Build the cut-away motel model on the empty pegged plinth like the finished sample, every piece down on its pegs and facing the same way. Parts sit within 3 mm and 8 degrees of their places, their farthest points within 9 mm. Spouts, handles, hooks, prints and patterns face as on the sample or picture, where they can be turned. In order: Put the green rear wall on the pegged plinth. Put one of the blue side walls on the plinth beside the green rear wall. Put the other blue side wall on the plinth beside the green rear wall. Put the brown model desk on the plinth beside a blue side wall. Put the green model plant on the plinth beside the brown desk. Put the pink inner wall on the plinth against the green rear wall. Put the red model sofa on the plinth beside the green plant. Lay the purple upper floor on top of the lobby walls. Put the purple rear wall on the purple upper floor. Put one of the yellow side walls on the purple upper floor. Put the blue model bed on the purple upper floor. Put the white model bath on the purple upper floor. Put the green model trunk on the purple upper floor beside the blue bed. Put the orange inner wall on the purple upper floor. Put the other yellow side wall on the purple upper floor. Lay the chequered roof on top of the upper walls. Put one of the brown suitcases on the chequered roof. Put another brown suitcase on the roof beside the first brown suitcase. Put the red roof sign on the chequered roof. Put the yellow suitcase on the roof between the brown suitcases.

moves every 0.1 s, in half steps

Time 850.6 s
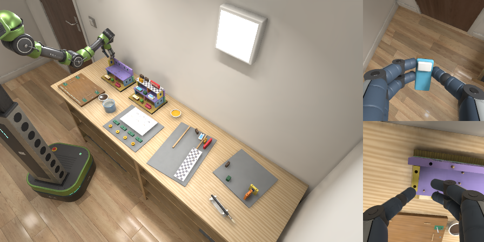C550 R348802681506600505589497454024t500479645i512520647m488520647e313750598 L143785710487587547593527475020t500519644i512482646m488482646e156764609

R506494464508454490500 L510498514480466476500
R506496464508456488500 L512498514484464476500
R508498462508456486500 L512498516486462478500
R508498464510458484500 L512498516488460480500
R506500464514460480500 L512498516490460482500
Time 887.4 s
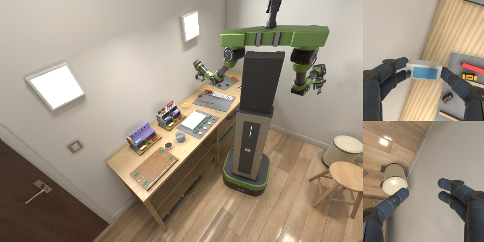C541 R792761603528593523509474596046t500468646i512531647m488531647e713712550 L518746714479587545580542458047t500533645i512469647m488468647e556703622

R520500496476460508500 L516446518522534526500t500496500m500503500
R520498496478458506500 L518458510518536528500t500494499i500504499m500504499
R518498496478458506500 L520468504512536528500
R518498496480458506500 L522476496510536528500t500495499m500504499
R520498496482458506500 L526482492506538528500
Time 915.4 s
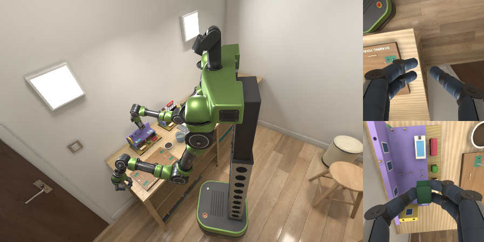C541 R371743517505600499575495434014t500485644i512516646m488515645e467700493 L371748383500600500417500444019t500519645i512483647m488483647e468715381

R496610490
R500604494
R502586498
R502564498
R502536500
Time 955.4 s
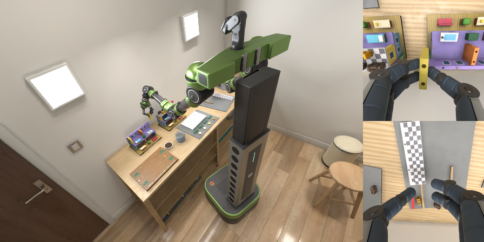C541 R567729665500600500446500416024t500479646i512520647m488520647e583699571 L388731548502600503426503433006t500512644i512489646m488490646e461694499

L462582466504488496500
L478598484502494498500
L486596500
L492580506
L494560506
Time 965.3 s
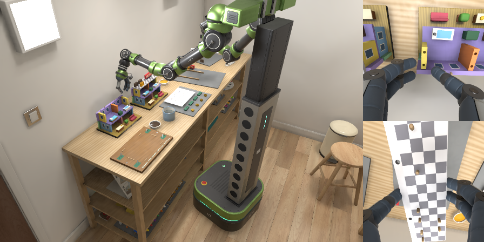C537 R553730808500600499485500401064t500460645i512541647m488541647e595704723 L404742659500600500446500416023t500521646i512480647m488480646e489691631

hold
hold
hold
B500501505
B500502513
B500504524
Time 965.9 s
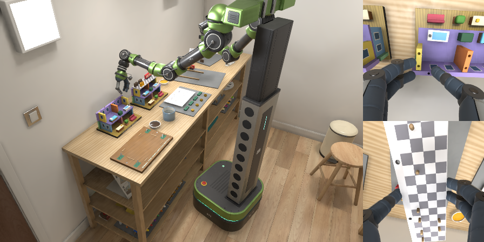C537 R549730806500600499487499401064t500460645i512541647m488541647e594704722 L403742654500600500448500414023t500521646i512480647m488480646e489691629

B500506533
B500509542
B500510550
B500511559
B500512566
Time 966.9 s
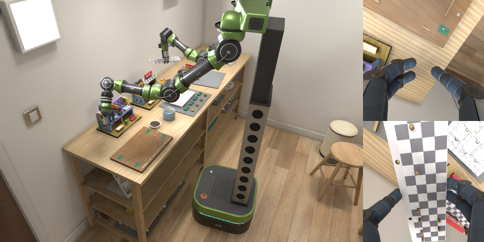C537 R466730753501600500532499405064t500460645i512541647m488541647e546704699 L402742553500600500491500400023t500521646i512480647m488480646e490691571

B500517586
B499516585
B499516584
R504496501500500502500 B499515581
B500514576
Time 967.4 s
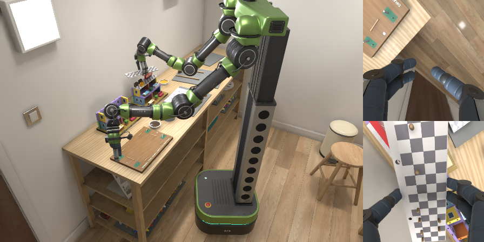C537 R428730701500600500559500419064t500460645i512541647m488541647e520704673 L427743490500600500521500402023t500521646i512480647m488480646e506691533

B500513571
R501500502 B500512565
B500511558
B500510549
B500508541
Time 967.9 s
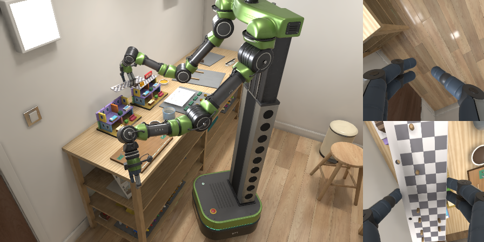C537 R412730658500600500574500433064t500460645i512541647m488541647e507704649 L455743452500600500541500409023t500521646i512480647m488480646e524691509

R503498503 B500506532
B501504522
B501502512
hold
hold
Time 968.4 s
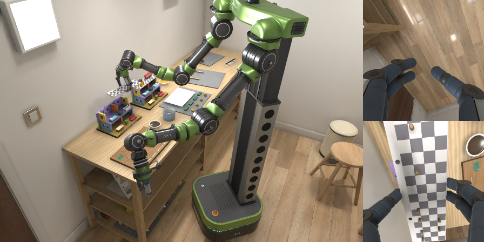C537 R409730646500600500578500437064t500460645i512541647m488541647e504704640 L463743443500600500546500411023t500521646i512480647m488480646e531691502

hold
hold
hold
hold
hold
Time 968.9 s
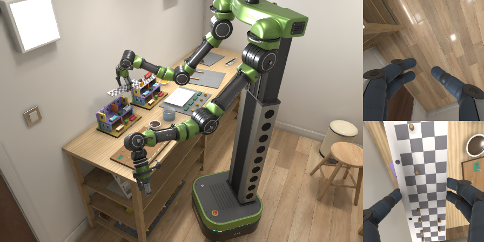C537 R409730646500600500578500437064t500460645i512541647m488541647e504704641 L463743443500600500546500411023t500521646i512480647m488480646e530691503

hold
hold
R490498489500496500500
R477498476500492500500
R459504456498486500500
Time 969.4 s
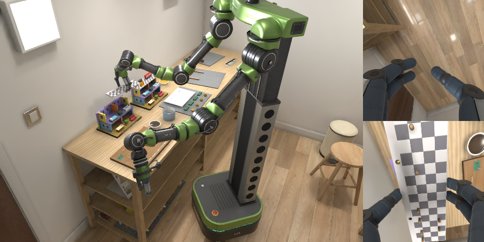C537 R407730644500600500579499439064t500460645i512541647m488541647e503703640 L463742443500600500546500411023t500521646i512480647m488480646e530691503

R446514442498480500500
R443536437499480498500
R446558442500480498500
R461578456500486500500
R477584474500490502500
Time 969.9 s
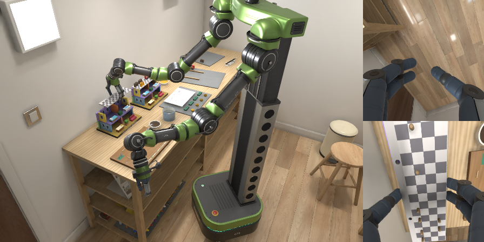C537 R396739633502600499586498450064t500460645i512541647m488541647e495696636 L463743443500600500546500411023t500521646i512480647m488480646e530691503

R491574488
R499558496
R502534500
hold
hold
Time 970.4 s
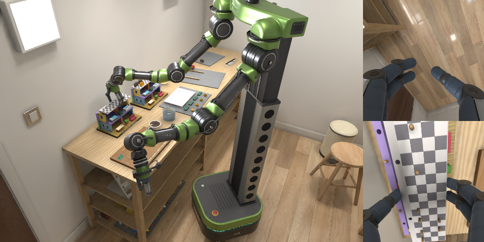C537 R394750632501600499587498451064t500460645i512541647m488541647e495696635 L463742443500600500546500411023t500521646i512480647m488480646e530691503

hold
hold
R492500506
R480500514
R471502518
R474500516
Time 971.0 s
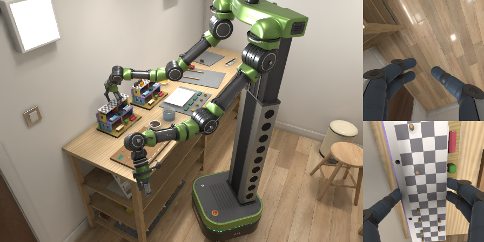C537 R391751633501600499587498451064t500460645i512541647m488541647e493694636 L463742443500600500546500411023t500521646i512480647m488480646e530691503

R483504510
R492504506500500500500
hold
R503502503
R504504501
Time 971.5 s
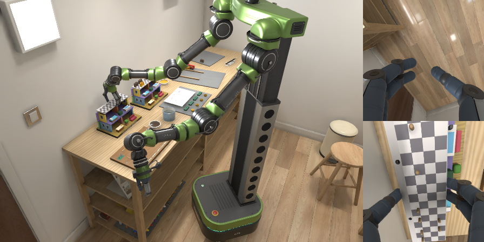C537 R389752634502600499587498451064t500460645i512541647m488541647e490691636 L463742443500600500546500411023t500521646i512480647m488480646e530691503

R504506501
R504510501
R504512501
R504514501
R506512501
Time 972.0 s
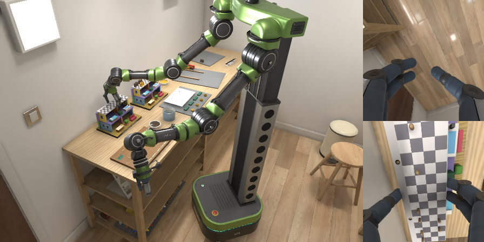C537 R389754634501600499587498451064t500460645i512541647m488541647e490691636 L463742443500600500546500411023t500521646i512480647m488480646e530691503

R506508501i500479496m500479496
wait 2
R504506501t500517498i500485498m500485498
R504504501t500506500i500495500m500495500
R502502500t500499500i500501500m500501500
R501500502t500498500i500502500m500502500
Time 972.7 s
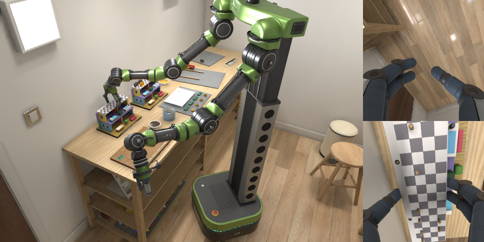C537 R389755634501600499587498451067t500458645i512542646m488542646e490691636 L463743443500600500546500411023t500521646i512480647m488480646e530691503

Rt500497500i500503500m500503500
R501494502t500496500i500504500m500504500
R502478500t500493500i500507500m500507500
R504460501i500505500m500505500
R507434506
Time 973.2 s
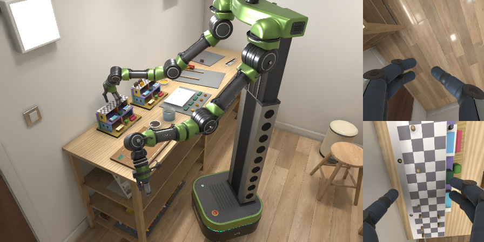C537 R389751634502600499587498451081t500451645i512548646m488549646e490691636 L463742443500600500546500411023t500521646i512480647m488480646e530691503

R509416512
R520406529
R533408545500498500500
R548424567
R558442579500496502500
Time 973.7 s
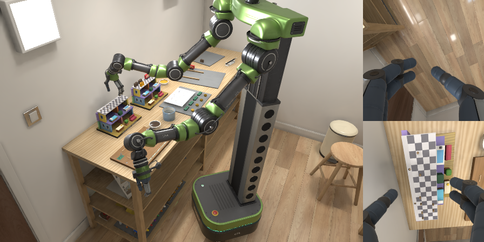C537 R394733643501600499588499452082t500450645i512549646m488549646e494695639 L463743443500600500546500411023t500521646i512480647m488480646e530691503

R562466586
R559480581502496500500
R548492567
R538496550
R522498528500500500500
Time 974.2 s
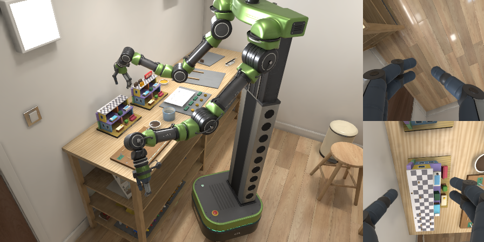C537 R405730657500600500589500454082t500450645i512549646m488549646e502702646 L463742443500600500546500411023t500521646i512480647m488480646e530691503

hold
R505498503
hold
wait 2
B499497497
B495490487
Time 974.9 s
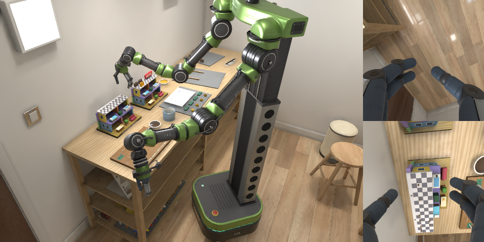C537 R406730659500600500589500454082t500450645i512549646m488549646e503703647 L463743444500600500546500411023t500521646i512480647m488480646e530691503

B489478472
R502500511 B483467457
B478457444
B473450434
B470444427
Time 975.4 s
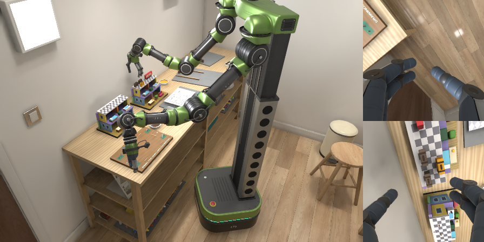C537 R422730707500600500580500440082t500450645i512549646m488549646e517703680 L444743486500600500531500405023t500521646i512480647m488480646e521692534

B468442424
B468443423
B470446426
B473451433
B477457443
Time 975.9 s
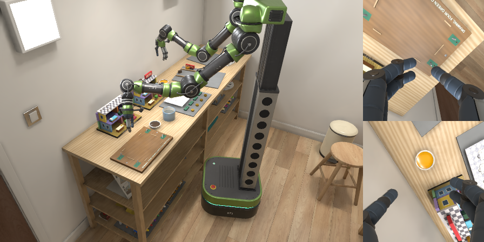C537 R462730774500600499563500423082t500450645i512549646m488549646e550703728 L431742554500600500508500400023t500521646i512480647m488480646e516691586

B482466454
B488476468
B494488484
hold
hold
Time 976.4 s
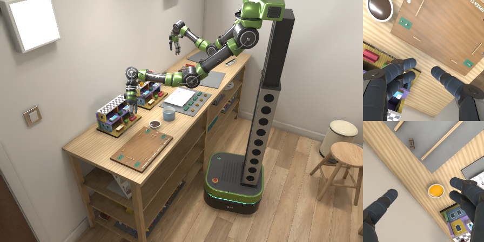C537 R488730804500600499554500416082t500450645i512549646m488549646e566703744 L430742589500600499495499400023t500521646i512480647m488480646e517691605

hold
hold
hold
hold
hold
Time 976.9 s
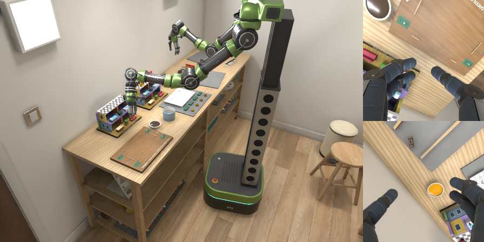C537 R487730803500600500554500416082t500450645i512549646m488549646e566703744 L430742588500600500496500400023t500521646i512480647m488480646e518691605

hold
hold
hold
hold
hold
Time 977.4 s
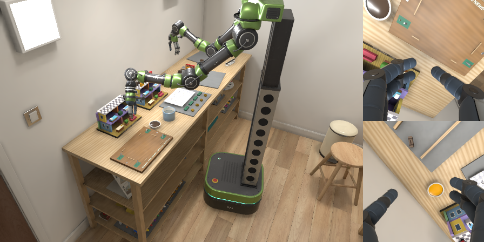C537 R487730802500600500554500416082t500450645i512549646m488549646e566703744 L430743587500600500496500400023t500521646i512480647m488480646e518691605

R515500516t500507500i500494500m500494500
R525502535t500513500i500488500m500488500
R538514556500498500500t500513500i500488500m500488500
R546530568500496500500t500512500i500488500m500488500
R550558569t500511500i500488500m500488500
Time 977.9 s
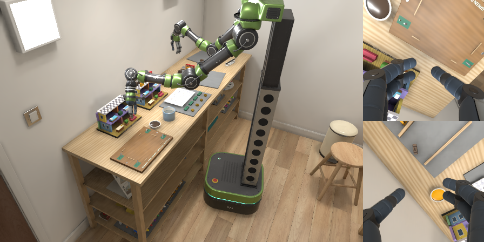C537 R492732810500600500555500416056t500463645i512537646m488537646e568703747 L430742587500600500496500400023t500521646i512480647m488480646e518691605

R547582564500496500500t500507499i500494499m500494499
R538602550t500502500i500498500m500498500
R530612538t500504500i500497500m500497500
R521618523t500514497i500489498m500489498
R515620516t500502500i500498500m500498500
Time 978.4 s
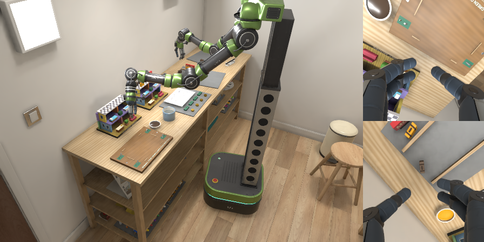C537 R499753821500600499556499417036t500474644i512527646m488527646e573705749 L430742588500600500496500400023t500521646i512480647m488480646e518691605

R510616509t500510497i500491498m500491498
R507606504t500493502i500503501m500503501
R506586501t500494502
R504564501501498502500
R502536499
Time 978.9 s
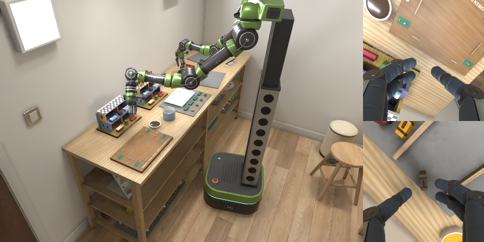C537 R501773822501600499556499417036t500473645i512526646m488526646e573705750 L430742588500600500496500400023t500521646i512480647m488480646e517691605

hold
hold
hold
hold
hold
R500508498t500505500i500497501m500497501
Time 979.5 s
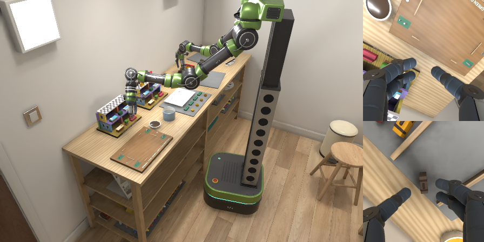C537 R500777822500600500557500418038t500472646i512527646m488527646e574705750 L430742588500600500496500400023t500521646i512480647m488480646e518691605

R500520498t500513500i500489501m500489501
R500532498i500488500m500488500
R502536499t500511500i500487500m500487500
R502532499t500508497i500493498m500493498
R502524499t500503500i500497500m500497500
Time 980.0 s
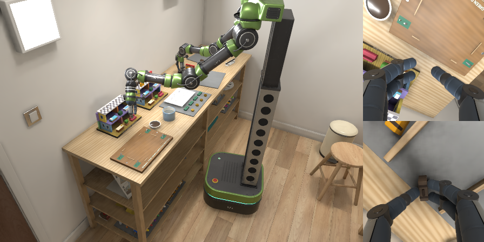C537 R500783822500600500557500418011t500486646i512514647m488514647e572703751 L430742588500600500496500400023t500521646i512480647m488480646e517691605

Rt500506498i500495498m500495498
Rt500511496i500490497m500490497
R502500499t500518492i500485494m500485494
Rt500517492
Rt500515493i500487495m500487495
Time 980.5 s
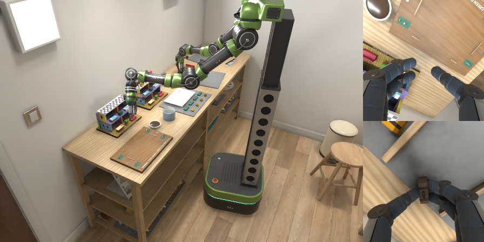C537 R500784822500600500557500418009t500487645i512513647m488513647e572703752 L430742588500600500496500400023t500521646i512480647m488480646e517691605

Ri500488495m500488495
R502488499t500513494
R502470499
R500442500
R499414498
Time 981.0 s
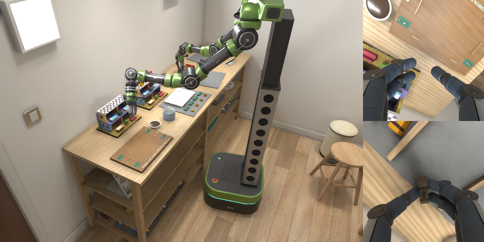C537 R500779822500600500557500418009t500487645i512513647m488513646e573704751 L430742588500600500496500400023t500521646i512480647m488480646e517691605

R497392495
R496378491
R491372488
R488372483498498500500
R479374477
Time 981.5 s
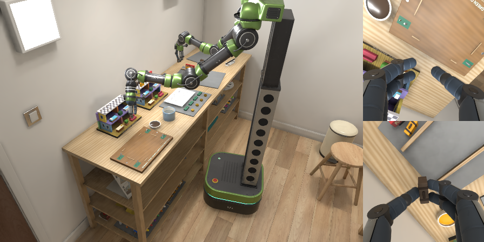C537 R498756821499600500557500418009t500487645i512513647m488513646e574706748 L430742588500600500496500400023t500521646i512480647m488480646e517691605

R474376469500496500500
R464382459500496498500
R455390448500494498500
R445404438499494498500
R435420425500492500500
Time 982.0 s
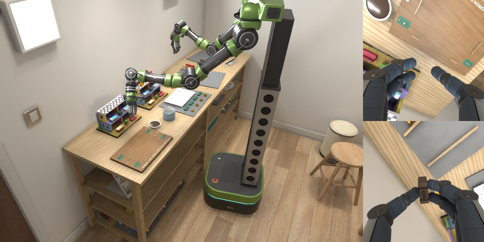C537 R489730810500600500560500420009t500487645i512513647m488513646e567702748 L430742588500600500496500400023t500521646i512480647m488480646e517691605

R431438418500492500500
R431460416500492500500
R439476426500494500500
R450490439498494500500
R468494460
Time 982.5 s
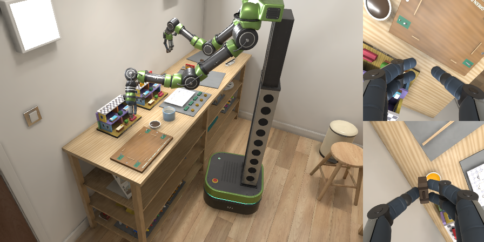C537 R475724795500600500564500423009t500487645i512513647m488513646e559698743 L430743587500600500496500400023t500521646i512480647m488480646e518691605

R485498478
hold
hold
hold
hold
B502504502
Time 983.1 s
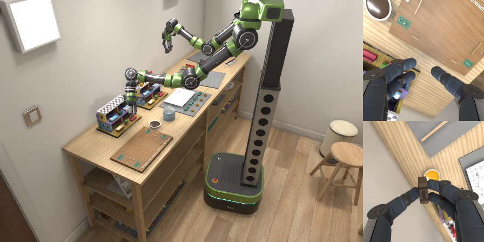C537 R474724793500600499564499424009t500487645i512513647m488513646e557698742 L430742587500600500496500400023t500521646i512480647m488480646e518691605

B504512504
B508522507
R498496491502500500500 B511531510
B514539514
B516546516
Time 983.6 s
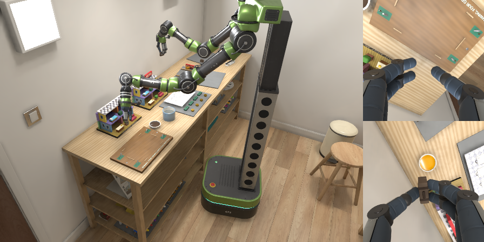C537 R461724776500600500567500426009t500487645i512513647m488513646e548698730 L424742568500600500499500400023t500521646i512480647m488480646e512691592

B518553518
B520558520
B521563522
Rt500514494i500487494m500487494 B523566523
B523569524
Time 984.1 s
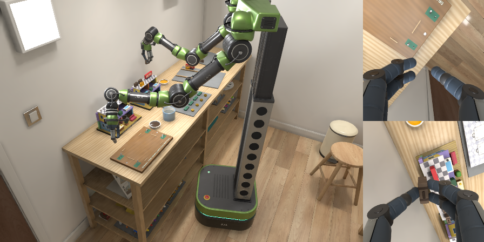C537 R435724735500600500572500431009t500487645i512513646m488513646e526698697 L414742526500600500507500400023t500521646i512480647m488480646e500691557

B524570524
B523570524
Rt500515493i500486494m500486494 B523568523
B522565523
B521561522
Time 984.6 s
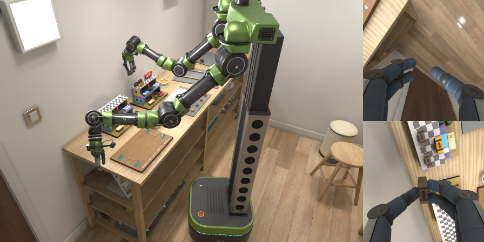C537 R410723687500600500578500437009t500487645i512513646m488513646e504698657 L406743477500600500515500401023t500521646i512480647m488480646e490691515

Rt500516493 B520556520
B518550517
B515543515
B512535512
B509527509
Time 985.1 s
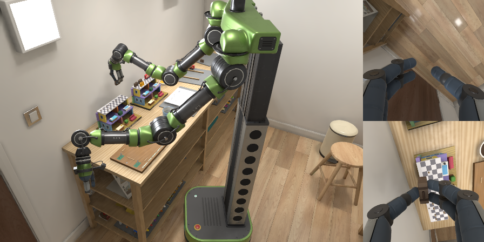C537 R395723655500600500581500442009t500487645i512513646m488513646e490698628 L403743444500600500520500402023t500521646i512480647m488480646e485692486

B507518506
B503509504
hold
hold
hold
